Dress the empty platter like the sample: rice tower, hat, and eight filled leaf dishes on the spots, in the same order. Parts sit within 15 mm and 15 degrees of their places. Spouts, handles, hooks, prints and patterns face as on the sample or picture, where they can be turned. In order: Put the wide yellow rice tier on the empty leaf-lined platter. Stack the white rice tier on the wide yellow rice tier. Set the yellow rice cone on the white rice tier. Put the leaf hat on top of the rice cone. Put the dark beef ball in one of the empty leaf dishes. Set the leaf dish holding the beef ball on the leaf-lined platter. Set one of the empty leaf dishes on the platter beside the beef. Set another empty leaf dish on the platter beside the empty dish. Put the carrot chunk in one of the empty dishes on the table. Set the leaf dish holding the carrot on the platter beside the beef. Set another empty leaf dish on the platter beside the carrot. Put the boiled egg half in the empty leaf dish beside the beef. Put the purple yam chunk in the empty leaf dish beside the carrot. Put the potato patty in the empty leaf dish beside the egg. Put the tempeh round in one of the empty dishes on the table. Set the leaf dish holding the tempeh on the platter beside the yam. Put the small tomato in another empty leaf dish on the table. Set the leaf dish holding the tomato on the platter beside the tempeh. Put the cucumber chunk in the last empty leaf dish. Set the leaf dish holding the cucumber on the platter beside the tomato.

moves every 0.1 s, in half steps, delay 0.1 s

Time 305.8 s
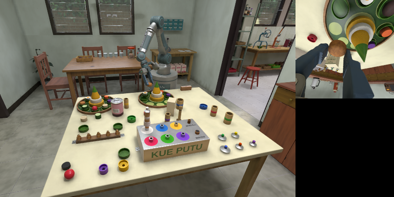C527 R512634579540586468572492569046e525505651

R446588529502494502500
R467588520502496502500
R481580511
R494558506
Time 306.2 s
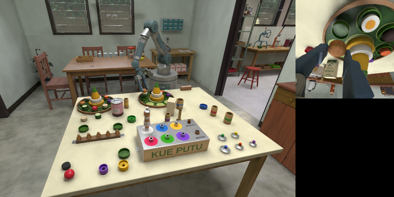C527 R502652584541586471568492573046e511515643

R498536504500500502500
R500514504
hold
hold
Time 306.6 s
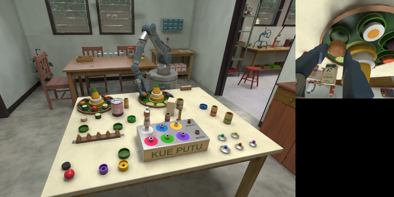C527 R501659584541586471568492573046e506520639

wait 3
R506498500
R508498498
hold
hold
